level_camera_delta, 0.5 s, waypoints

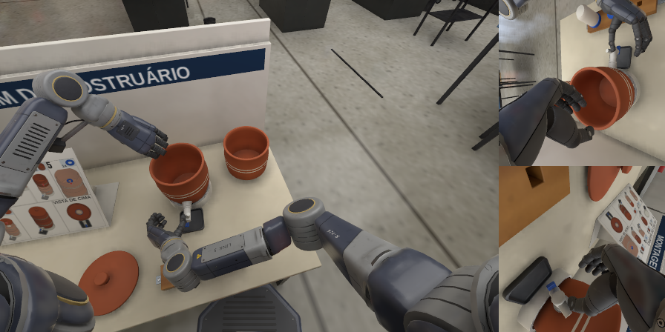R -247 652 252, 4 44 90, -97 25 -8, 55, tips 15 14 124, 21 84 125, 3 84 126, -13 85 122, -27 87 109. L -290 455 393, -11 86 51, -85 -35 40, 36, tips 15 -21 124, 21 -72 125, 4 -72 125, -13 -73 122, -27 -75 109. Base. Head 0 54. Camera 737, 0 81 58, 100 0 0

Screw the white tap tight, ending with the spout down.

R530526507500500500507t499493500i500500500r500500500l500499500 L500500500500500500501t500500500i500500500r500501500l500500500 B500500500
